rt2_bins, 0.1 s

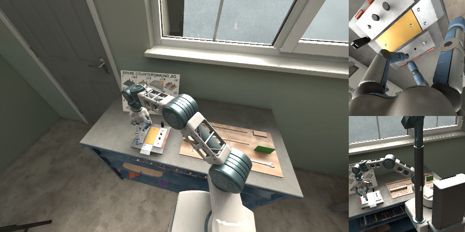R 444 489 85, 0 0 -100, -17 99 0, 15, tips 0 -17 157, 118 0 143, 0 17 158, -115 0 145. Base. Camera 17 182 728, 65 16 -74, 24 -97 0

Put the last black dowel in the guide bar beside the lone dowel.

0 128 128 128 128 128 128 229 128 128 128 130 128 127 128 128 128 127 128 127 128 128 128
